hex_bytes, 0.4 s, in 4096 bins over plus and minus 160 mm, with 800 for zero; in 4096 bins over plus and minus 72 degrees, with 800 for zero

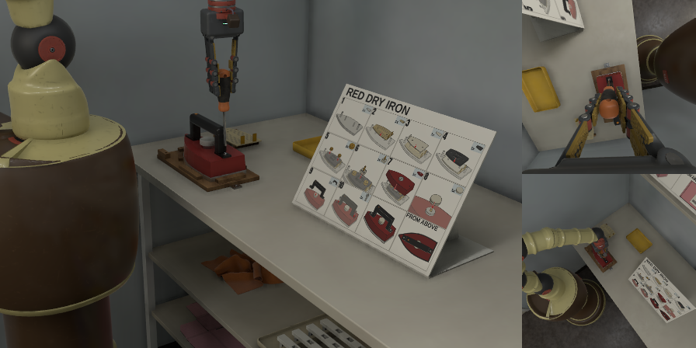R -86 458 1726, 1 100 0, -92 1 -40, 31. Base. Camera 701, 0 37 93, 100 -1 0

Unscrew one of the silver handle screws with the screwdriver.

8147C58027F87FED97D63800800800
